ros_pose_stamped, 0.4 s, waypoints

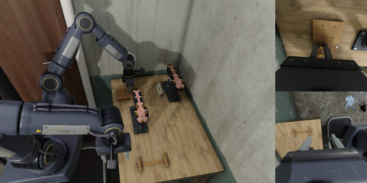R 356 -257 231, 0 0 -100, -100 0 0, 70. L 472 292 33, 0 0 -100, 0 -100 0, 20. Base. Camera 379 -559 869, 12 70 -71, 99 -16 1
right_pose: {position: {x: 0.3559, y: -0.2571, z: 0.2305}, orientation: {x: 0.707, y: -0.707, z: 0.001, w: 0.001}}
right_gripper: {position: 0.0698}
left_pose: {position: {x: 0.4721, y: 0.2916, z: 0.0333}, orientation: {x: 1.000, y: 0.001, z: 0.001, w: 0.001}}
left_gripper: {position: 0.0204}
base: {forward: 0.0000, left: 0.0000, turn_left: 0.000}

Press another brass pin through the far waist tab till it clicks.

right_pose: {position: {x: 0.3560, y: -0.2577, z: 0.2302}, orientation: {x: 0.707, y: -0.707, z: 0.000, w: 0.001}}
left_pose: {position: {x: 0.4725, y: 0.2912, z: 0.0320}, orientation: {x: 1.000, y: -0.003, z: 0.000, w: 0.001}}
left_gripper: {position: 0.0004}
base: {forward: -0.0002, left: -0.0001, turn_left: 0.000}
